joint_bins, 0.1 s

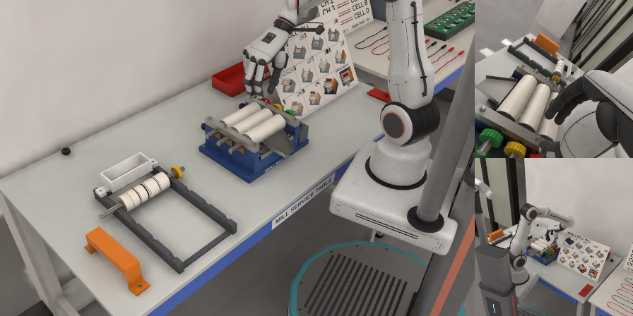R joints 27 14 107 18 91 -146, 520 -60 972, 0 13 -99, 27 95 13, 40, tips 21 37 177, 34 96 178, 9 99 179, -14 57 94, -30 55 84. Torso joints 470. Base. Camera -81 1126 1762, 40 -67 -63, -86 -51 0

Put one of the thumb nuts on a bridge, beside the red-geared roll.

122 134 118 128 126 135 75 128 128 128 128 128 128 128 128 128 128 128 128 128 128 128 128 128 128 128
